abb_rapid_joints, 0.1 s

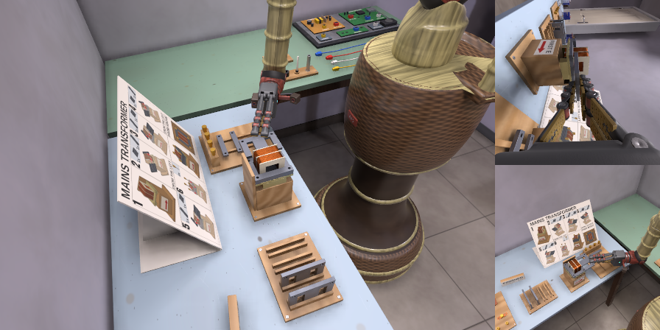R joints 21 31 63 81 92 90 -85, 531 103 130, 39 92 1, -1 0 100, 8. Torso joints 251. Base. Camera 669 705 680, -11 -67 -73, -97 22 -6
MoveAbsJ [21.4,31.2,62.5,80.7,91.7,90.4,-85.3], vmax, fine, tool0;
g_MoveTo 7.7;
Set_torso [251.5];
Set_base [0.0,0.0,0.0];

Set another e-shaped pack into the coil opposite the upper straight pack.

MoveAbsJ [20.1,31.6,62.5,80.4,93.0,90.5,-85.4], vmax, fine, tool0;
g_MoveTo 0.4;
Set_base [0.1,-0.1,0.0];
